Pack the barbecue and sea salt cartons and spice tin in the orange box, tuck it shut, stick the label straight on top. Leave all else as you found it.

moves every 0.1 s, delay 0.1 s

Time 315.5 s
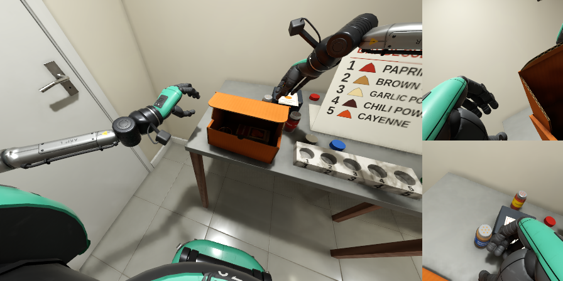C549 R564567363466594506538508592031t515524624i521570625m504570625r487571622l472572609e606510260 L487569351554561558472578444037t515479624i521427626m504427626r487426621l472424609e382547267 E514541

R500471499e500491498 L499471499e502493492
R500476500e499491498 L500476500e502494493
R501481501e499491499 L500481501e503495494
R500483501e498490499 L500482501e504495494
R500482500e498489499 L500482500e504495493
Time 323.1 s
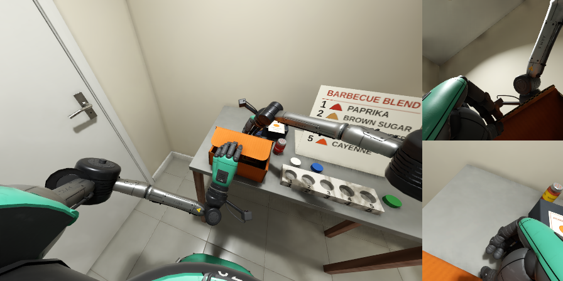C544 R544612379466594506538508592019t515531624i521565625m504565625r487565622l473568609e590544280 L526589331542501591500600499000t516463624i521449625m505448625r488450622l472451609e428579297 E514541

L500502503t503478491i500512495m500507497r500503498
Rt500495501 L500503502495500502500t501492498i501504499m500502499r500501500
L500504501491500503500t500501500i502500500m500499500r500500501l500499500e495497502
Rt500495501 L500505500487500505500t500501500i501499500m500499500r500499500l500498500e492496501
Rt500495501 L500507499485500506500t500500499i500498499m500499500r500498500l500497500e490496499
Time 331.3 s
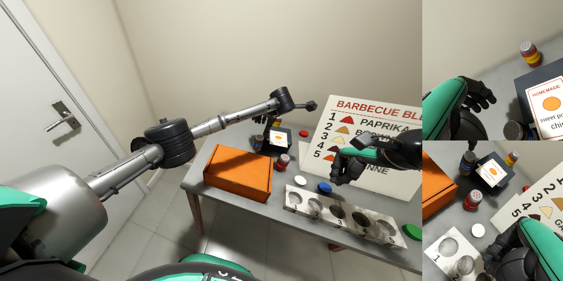C544 R591590301494597477515523596000t514542623i521551626m504551625r487551622l472553609e629532211 L561598370500600507491507401058t515490624i521417625m504417625r488416622l472414610e480555305 E514541

hold
hold
hold
L500503502
L500510500e499500500
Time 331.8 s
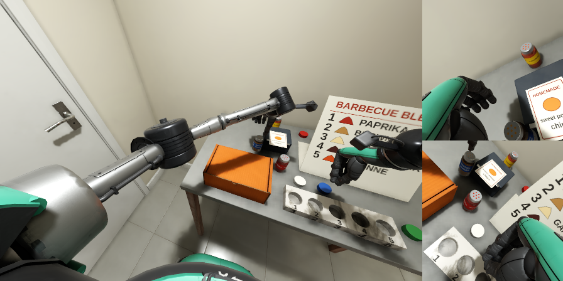C544 R592589301494597478515523596000t514542623i521551626m504551625r487551622l472553609e630532212 L561597370500600507491507401058t515490624i521417625m504417625r488416622l472414610e480555306 E514541

L500519499e499500500
L499527499e499500500
L499532499e501501500
L499530500499500500500e502501499
L500526500e504504497
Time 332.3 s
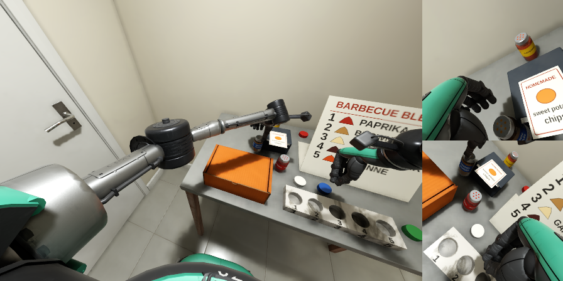C544 R592589301494597478515523596000t514542623i521551626m504551625r487551622l472553609e630532212 L561608370500600508491508401058t515490624i521417625m504417625r488416622l472414610e480555306 E514541

L500519500
L500513500
L500506499
hold
hold
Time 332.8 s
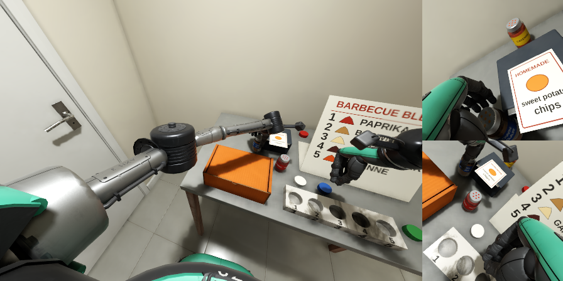C544 R592589301494597478515523596000t514542623i521551626m504551625r487551622l472553609e630532212 L561617370500600507491507401058t515490624i521417625m504417625r488416622l472414610e482557304 E514541

hold
hold
hold
L501499500
hold
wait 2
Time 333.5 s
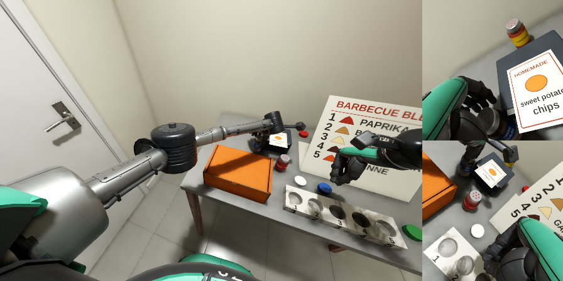C544 R592589301494597478515523596000t514542623i521551626m504551625r487551622l472553609e630532212 L561617370500600507491507401058t515490624i521417625m504417625r488416622l472414610e482557304 E514541

L500501500t500496500i500503500m500503500r500503500l500501500
L499502500t500494500i500505500m500505500r500505500l500504500
L499502499i500505500m500505500r500505500
L499502500t500495500i500505500m500505500r500505500l500503499
Li500505500m500505500r500505500l500503499
Lt500501500i500505500m500505500r500505500l500504500
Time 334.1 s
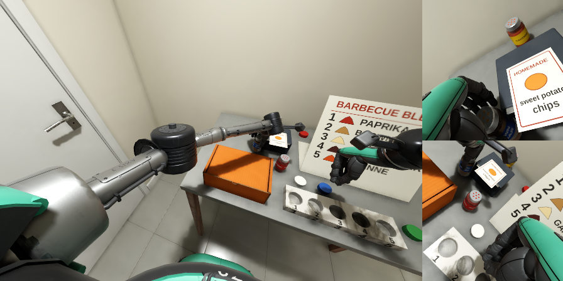C544 R592589301494597478515523596000t514542623i521551626m504551625r487551622l472553609e630532212 L561618370500600507491507401047t515484624i521422625m504422625r488422622l472418610e482557304 E514541

Li500505500m500505500r500505500l500506500
Li500505500m500505500r500505500l500506500
L499498499i500505500m500505500r500505500l500505500
L497496497i500505500m500505500r500505500l500505500
L496496492i500505500m500505500r500505500l500505500
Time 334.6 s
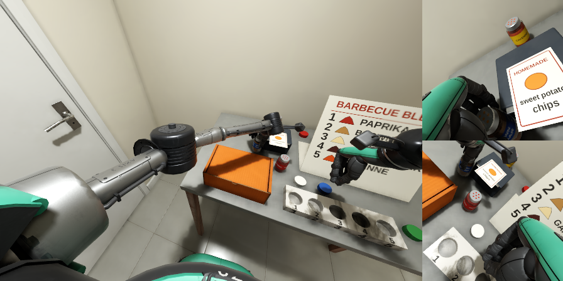C544 R592589301494597478515523596000t514542623i521551626m504551625r487551622l472553609e630532212 L561618369500600507491507401040t515486624i521430625m504431625r488431622l472427609e482557304 E514541

L494498486t500495500i499501500m500500499r500505500l500507500
L493499480t501490499i499501499m500500499
L492499478t501485499i499503499m500501499
L493499481i500506498m501503499
L495500486i500508499m501506499r500501500l500501500
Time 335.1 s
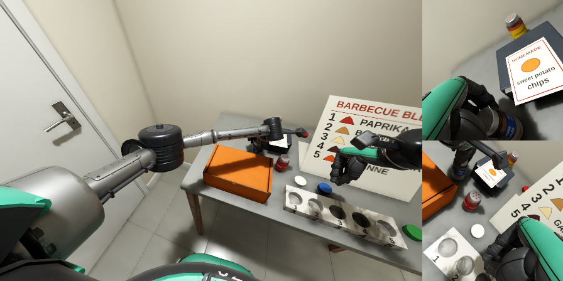C544 R592589301494597478515523596000t514542623i521551626m504551625r487551622l472553609e630532212 L558617362500600507491507401038t515483624i521430625m504430625r488436622l472434609e474560307 E514541

L498502492i500509498
L499503497t500488498
hold
L500502500
L500502500
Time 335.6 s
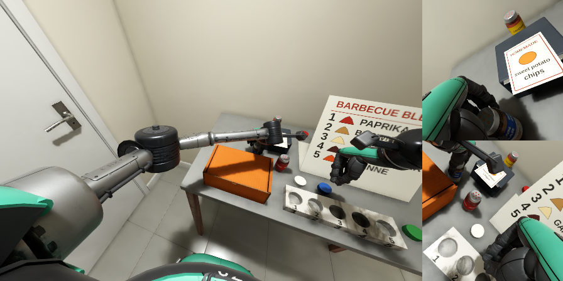C544 R592589301494597478515523596000t514542623i521551626m504551625r487551622l472553609e630532212 L557617358500600507491507401037t515483624i521431626m504431626r488437622l472435609e471561307 E514541

hold
Lt500491499i500506499m500504499
L500501501t500497500i500502500m500501500
L501500501t500501500i500499500m500499500r500499500l500499500
L501500501t500501500i500499500m500499500r500498500l500498500
Lt500502500i500498500m500498500r500497500l500497500
Lt500502500i500498500m500498500r500497500l500497500
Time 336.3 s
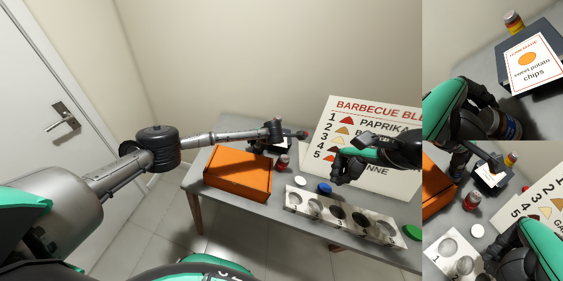C544 R592589301494597478515523596000t514542623i521551626m504551625r487551622l472553609e630532212 L557618358500600506491506401040t515485624i522430626m504430626r488436622l472434609e472561307 E514541

L500498500t500505500i500493500m500493500r500493500l500493500
L500489500t500505500i500491500m500491500r500486500l500486500e499492503
L500478500t500502500r500487500l500487500
L501466500501501500500t500498500l501492500
L503462499503503499500m500499499
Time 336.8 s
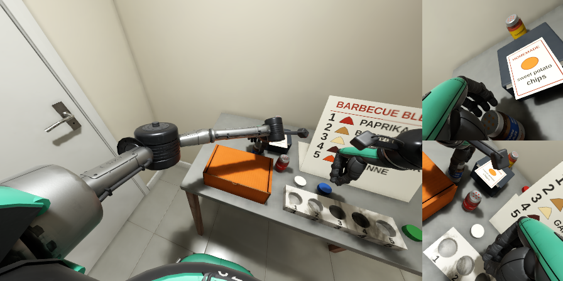C544 R592589301494597478515523596000t514542623i521551626m504551625r487551622l472553609e630532212 L557613358500600507491507401054t515490624i522421626m504420626r488422622l472420609e471558308 E514541

L511467497510509498500
L518480495516515496500t500499500
L523488494520518495500e491498503
L523492494521518494500
L523497494520518493500
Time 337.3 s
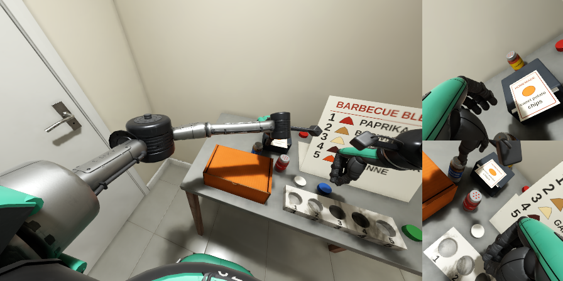C544 R592590301494597478515523596000t514542623i521551626m504551625r487551622l472553609e630532212 L564600357508596526473528408053t515487624i522420626m504419625r488420622l473417609e468555311 E514541

L521503494518517493500
L517506495514514494500
L512506497510510495500
L506504499505505497500
hold
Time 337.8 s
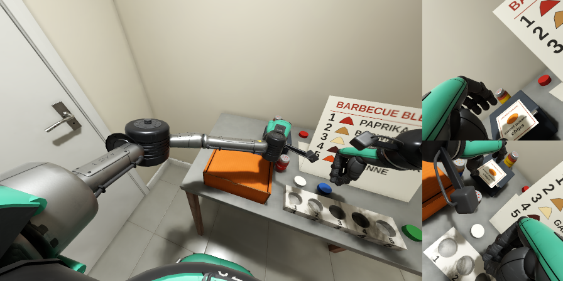C544 R592590301494597478515523596000t514542623i521551626m504551625r487551622l472553609e630532212 L574600356527584547456554428053t515487624i522420626m504419625r488420622l473418609e465558310 E514541

hold
hold
L501510500t500495500i499506499m500505500r500505500l500504500
L502521501500501499500e504508496
L502528501t500495500i500505500m500505500r500505500l500504500e506510495
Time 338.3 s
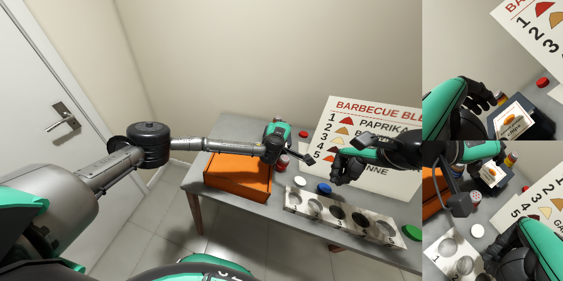C544 R592590301494597478515523596000t514542623i521551626m504551625r487551622l472553609e630532212 L576603356530582548455557431047t515485624i521423625m504422625r488422622l473420609e465560309 E514541

L503525503t500496500i500504500m500504500r500505500l500504500
L504517504501500500500t500496500m500504500l500504500
L504507506t500499500i500501500m500500501l500503500
L504502507t500492499i500504500m500502500
L503501506t500498500i500501500
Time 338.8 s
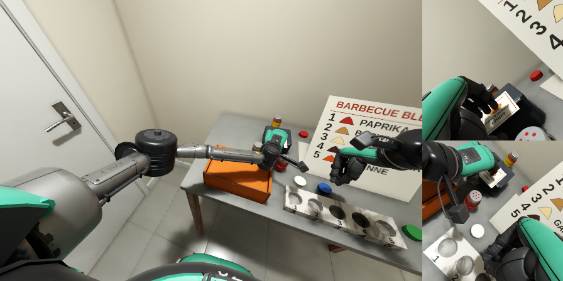C544 R592590301494597478515523596000t514542623i521551626m504551625r487551622l472553609e630532212 L578612358531582549455558432037t515480624i521428625m504427626r488428622l473425609e469564307 E514541

Lt500494499i500503499m500503499
Lt500502500i500499500m500501500
hold
L500499500
Lt500498500i500502500m500502500r500503500l500502500
L501500501t500496500i500504500m500505500r500505500l500504500
Li500504500r500505500l500504500
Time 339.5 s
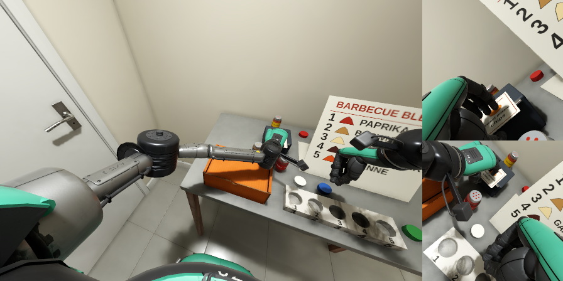C544 R592590301494597478515523596000t514542623i521551626m504551625r487551622l472553609e630532212 L578612359531582549455558432032t515477624i521429625m504430625r488429622l473426609e470564306 E514541

Lt500497500i500504500m500505500r500505500l500504500
L500499500t500497500i500504500m500505500r500505500l500505500
L500498500t500497500i500504500m500505500r500505500l500505500
L500497500t500497500i500504500m500505500r500505500l500505500
L499496500t500497500i500504500m500505500r500505500l500506500
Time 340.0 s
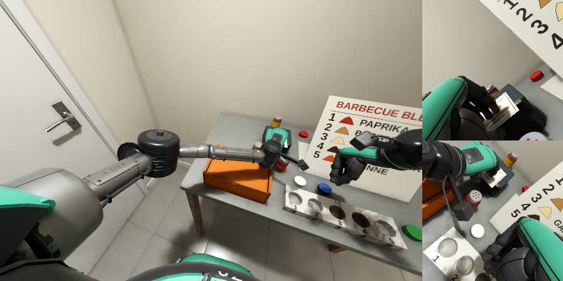C544 R592590301494597478515523596000t514542623i521551626m504551625r487551622l472553609e630532212 L579612359531582549455558432021t515472624i521436625m504437625r488437622l472433609e470564306 E514541

L499496500t500497500i500505500m500505500r500505500l500506500
L500495500t500496500i500505500m500505500r500505500l500506500
L500495500t500496500i500505500m500505500r500505500l500506500
L500496500t500496500i500505500m500505500r500505500l500506500
L500495500t500496500i500505500m500504500r500504500
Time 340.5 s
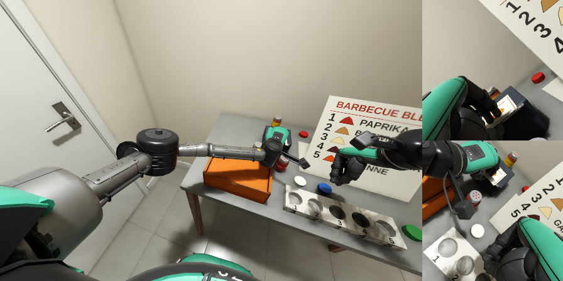C544 R592590301494597478515523596000t514542623i521551626m504551625r487551622l472553609e630532212 L579610359531582549455558432008t515467624i521443625m504445625r488444622l472442610e470563307 E514541

L498489499t500496500i500505500
L497481497t499496500e493490506
R496500502 L496472496e491486508
R492501505 L495466495t499496498i500503498m500501499r500504500l500504500e490484509
R489502507 L494468496t501492497i500505498m500503499e490486508
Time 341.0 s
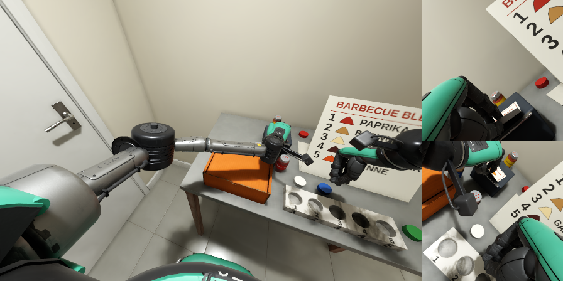C544 R591590301494597478515523596000t514542623i521551626m504551625r487551622l472553609e629532212 L578604359531582549455558432000t515463625i521448626m504449625r488449622l472447610e467559309 E514541

R488502508 L495472496501500499500t502489496i499506497m500504498e491489506
R489501508 L492479494503500497500e487495504
R490501507 L485485489505500495500e481500503
R488502507 L472489480506499493500i500506498e468506502
R486502509 L461492472508499492500e458510500
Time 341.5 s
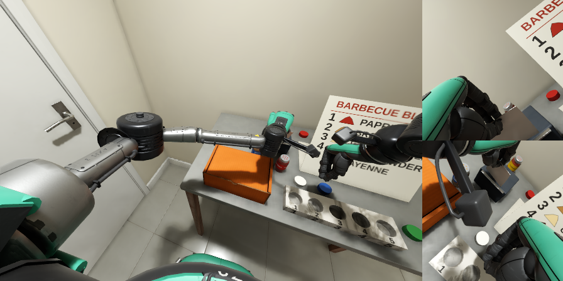C544 R586591305494597477515523596000t514542623i521551626m504551625r487551622l472553609e629531219 L573589355534578552458562434000t515461624i520449625m504450625r488453622l472451610e460555312 E514541

R484502510 L452496466509500491500t501491497e451512496
R483503511 L447498464509500491500e449512492
R485503510 L447500464508499491500e451512489
R487502508 L451502465508499491500e456511487
R489501507 L461503471507500493500
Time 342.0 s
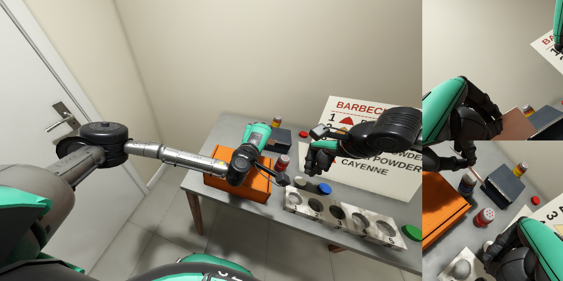C544 R578592311495597477515523596000t514542623i521551626m504551625r487551622l472553609e628530229 L549586339545564563470577444000t515461624i521449625m504450625r488453622l472451610e436560310 E514541

R490501507 L470503478505500495500
R489502509 L475504482504500496500
R486503511 L477505484504500496500
R484503511 L479505486504499496500e485502492
R484503510 L482504488503499497500
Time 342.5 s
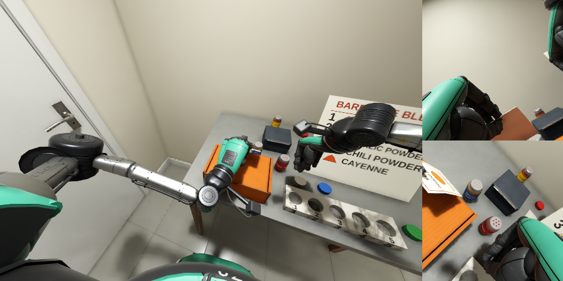C544 R572593315495597477515523596000t514542623i521551626m504551625r487551622l472553609e626530237 L533587327551552568478585451000t515461624i521449625m504450625r488453622l472451610e421564303 E514541

R487502509 L490503493502500498500
R489502507 L497502497
R490502507
R489502507
R486502510
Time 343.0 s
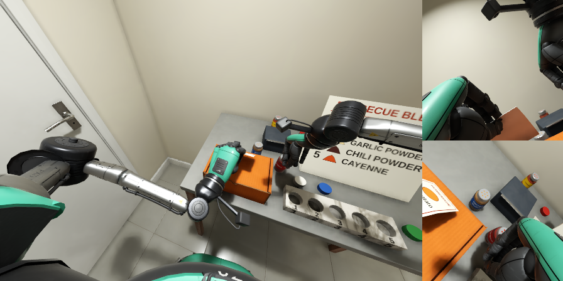C544 R566595319495597477515523596000t514542623i521551626m504551625r487551622l472553609e623529245 L528588324552549570481587454000t515461624i521449625m504450625r488453622l472451610e418564301 E514541

R483503512
R481504513
R481503513
R482503512
R485502510
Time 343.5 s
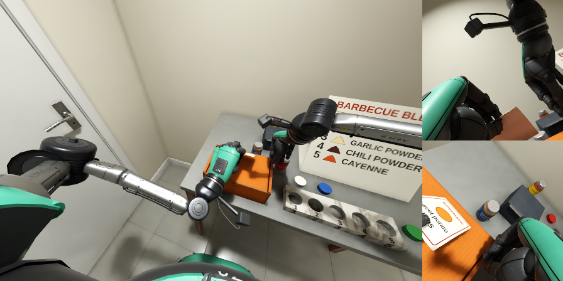C544 R556596326495597477515523596000t514542623i521551626m504551625r487551622l472553609e618530255 L528588324552549570481587454000t515461624i521449625m504450625r488453622l472451610e418564301 E514541

R488502507
R492501505
Lt502491497m501504498
R499500501
hold
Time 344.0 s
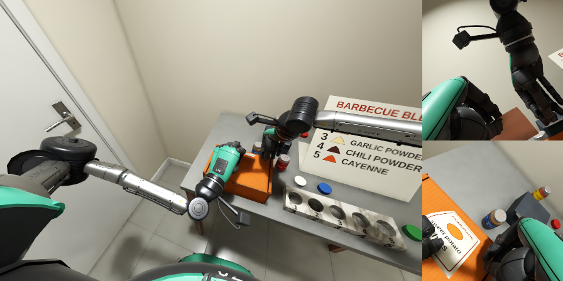C544 R551597330495597478515523596000t514542623i521551626m504551625r487551622l472553609e614530261 L528588324552549570481587454000t516461624i521449625m504450625r488453622l472451610e418564301 E514541

hold
L500502499501497503500
L499504499502495506500
L500505499502494507500
L500504499503495506500
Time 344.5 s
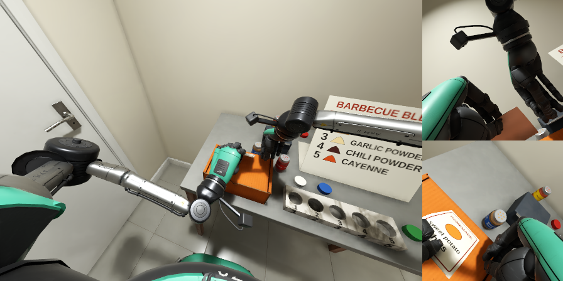C544 R551597330495597478515523596000t514542623i521551626m504551625r487551622l472553609e614530261 L528589324548550572479587454000t516461624i521449625m505450625r488453622l472451610e419565302 E514541

L500502499502497504500
hold
hold
hold
L500504499
L501508500501500500500
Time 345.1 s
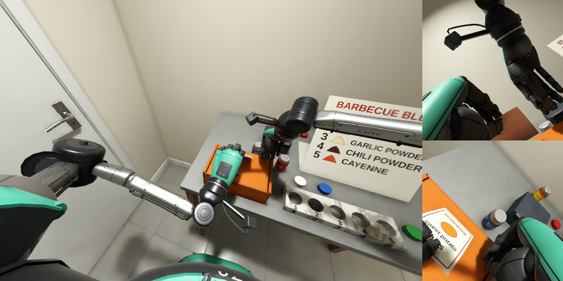C544 R551597330495597478515523596000t514542623i521551626m504551625r487551622l472553609e614530261 L527590324541550576476586456000t516461624i521449625m505450625r488453622l472451610e422567302 E514541

L501511500
R499500500 L500511499
R493502502 L499511497
R486504504 L498511495499500500500
R479506508e486500516 L497510494498500501500e502502499
